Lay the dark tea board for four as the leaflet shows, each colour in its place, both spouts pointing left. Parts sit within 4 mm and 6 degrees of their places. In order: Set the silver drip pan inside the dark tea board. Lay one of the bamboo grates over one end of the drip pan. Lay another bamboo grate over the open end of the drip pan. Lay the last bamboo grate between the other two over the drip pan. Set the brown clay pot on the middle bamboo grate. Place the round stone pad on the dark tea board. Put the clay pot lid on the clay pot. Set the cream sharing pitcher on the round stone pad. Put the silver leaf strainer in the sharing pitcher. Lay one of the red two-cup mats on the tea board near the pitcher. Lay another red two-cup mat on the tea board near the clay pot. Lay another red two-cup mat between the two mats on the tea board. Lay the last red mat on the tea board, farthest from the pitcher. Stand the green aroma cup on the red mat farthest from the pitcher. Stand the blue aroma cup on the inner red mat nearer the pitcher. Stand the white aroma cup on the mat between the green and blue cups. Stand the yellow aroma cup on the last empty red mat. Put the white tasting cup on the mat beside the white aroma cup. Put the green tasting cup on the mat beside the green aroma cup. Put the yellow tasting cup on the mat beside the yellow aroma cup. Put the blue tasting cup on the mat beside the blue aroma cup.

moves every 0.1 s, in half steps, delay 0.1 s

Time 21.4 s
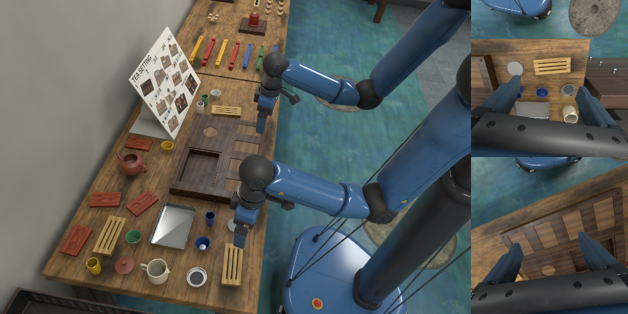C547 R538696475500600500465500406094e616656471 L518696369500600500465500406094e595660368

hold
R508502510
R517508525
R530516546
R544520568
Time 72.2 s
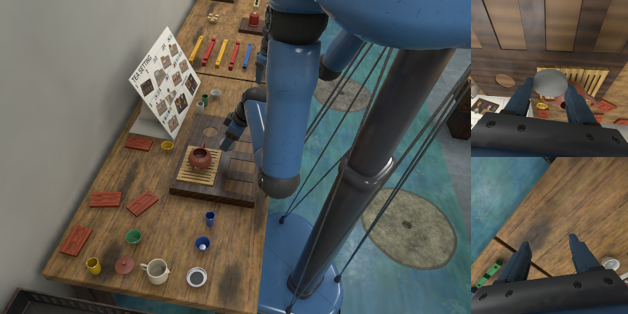C547 R548719576500600500429500429064e592657509 L505714470469594513462500407055e535657381

L459516612500550500500
L456526607502550500500
L456536599502546500500
L458546589500540500500
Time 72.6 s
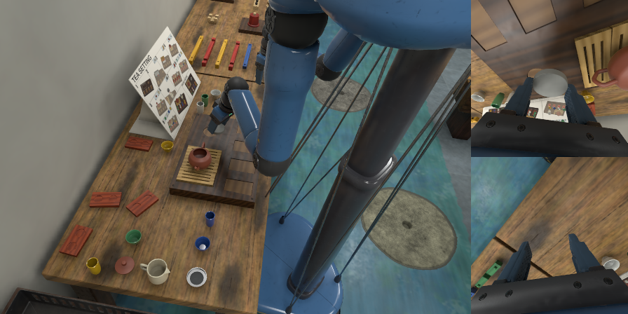C547 R548719576500600500429500429064e592657509 L496719495476594524431500428055e534661402

L472550559500528500500
L487546528502516500500
L498530510
hold
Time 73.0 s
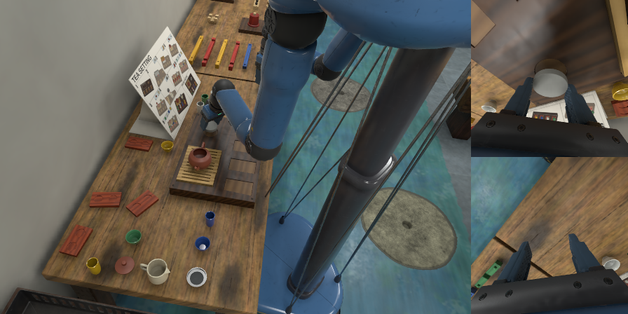C547 R548720576500600500429500429064e592657509 L490729506480594528419500442055e529661415

L503500497
hold
L500500500
hold
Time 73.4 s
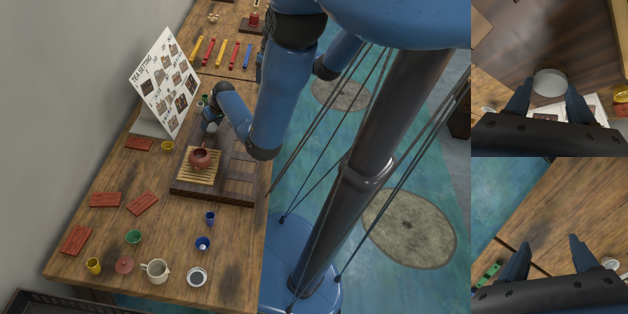C547 R548719575500600500429500429064e592657509 L490730506480594528419500442055e529661415

L500500500
L500500500
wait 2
L500510498498500500500
L502518499
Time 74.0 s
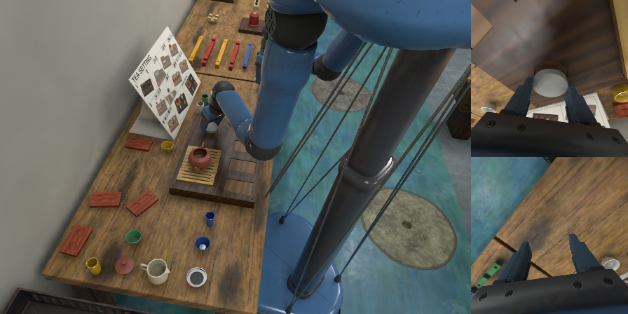C547 R548719576500600500429500429064e592657509 L490730506480594528419500442055e529661416

L502518499
L500514498
L500508498
hold
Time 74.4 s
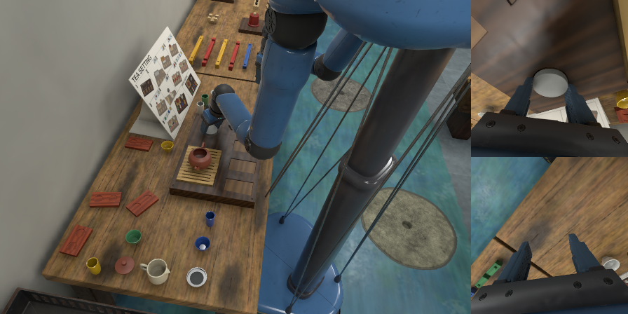C547 R548719576500600500429500429064e592657509 L490734506480594527419500442055e529661416

hold
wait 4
L500500498500500500513
hold
hold
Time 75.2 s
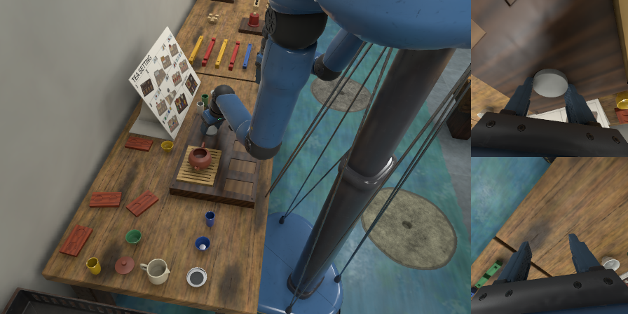C547 R548719576500600500429500429064e592657509 L491734506480594527419500442056e529661416

hold
L500492500
L500480500
L495464486500500500460
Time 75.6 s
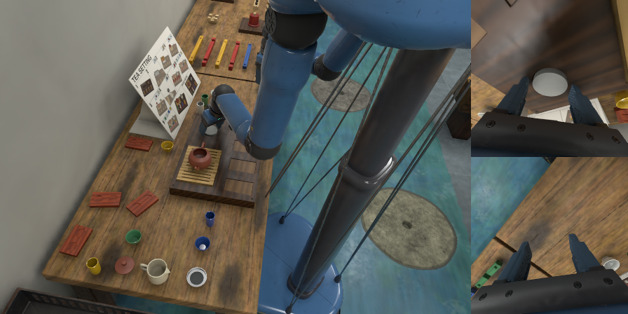C547 R548719576500600500429500429064e592657509 L490733506480594527419500442068e529661416

L486446462498498500500
L474440434497496497500
L462446409495494495500
L456456391493494494500
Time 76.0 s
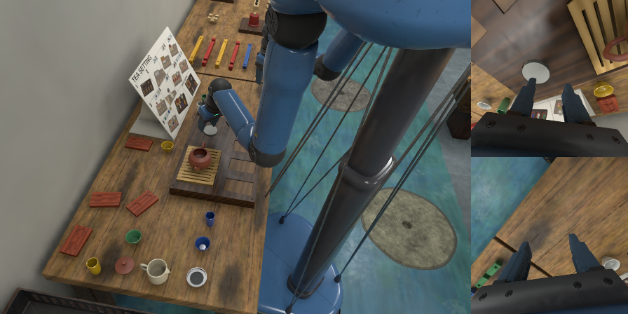C547 R548719576500600500429500429064e592657509 L486721495481595526420500440038e531662410

L453466384493494496500
L452476382493494496500
L452484380493494496500
L452488380491494496500
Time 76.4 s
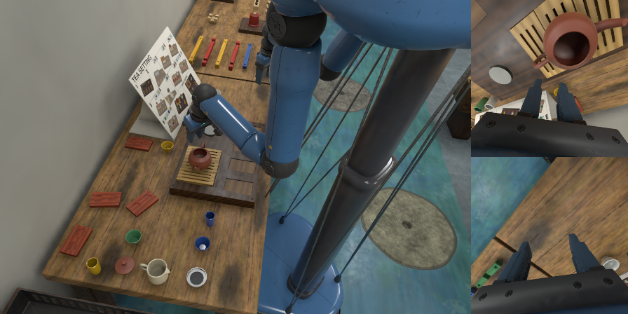C547 R548719575500600500429500429064e592657509 L476714470484597521423501437028e539661400

L450492379491492494500
L450496379493492494500
L450500379493494496500
L451502377491494496500
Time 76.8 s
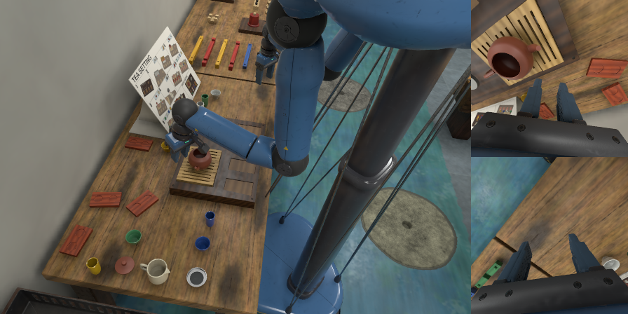C547 R548719576500600500429500429064e592657509 L465713443488598515426501433028e545660402

L450506379491492494500
L451510377491492494500
L450514379493494494500
L450516379493494494500
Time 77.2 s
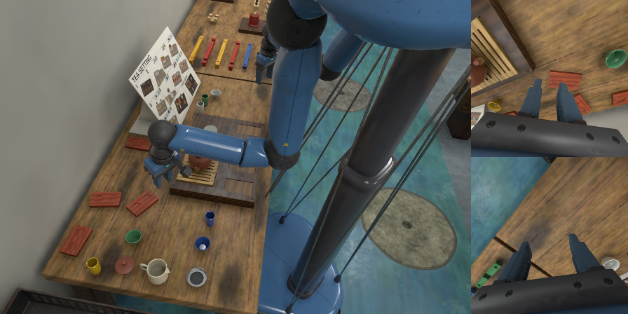C547 R548719576500600500429500429064e592657509 L455714417491599510429501429028e541661408

L451520377491494494500
L453524378491494494500
L452526380493492494500
L452528382493492494500
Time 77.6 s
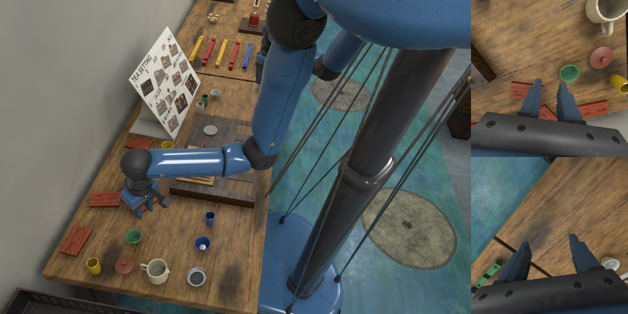C547 R548719576500600500429500429064e592657509 L444719391496600505433501426028e526662407

L453530386493494496500
L461528402493496496500
L470522425495496497500
L482512453497498497500
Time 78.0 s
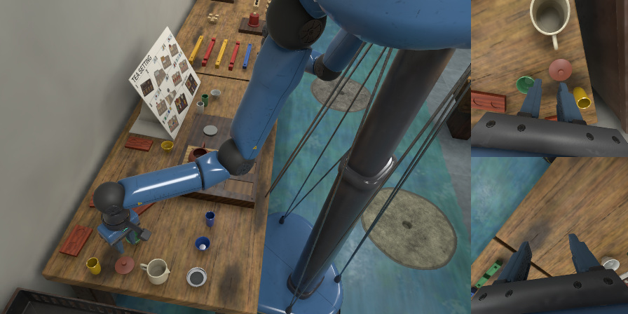C547 R548719575500600500429500429064e592657509 L435725368499600501436501423028e510659400

L492504480
hold
hold
hold
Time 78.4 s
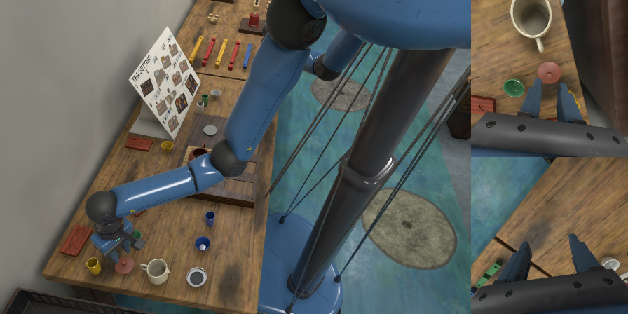C547 R548719576500600500429500429064e592657509 L433726364500600500436500423028e505657397

hold
L500520500
L500540500
L500552502
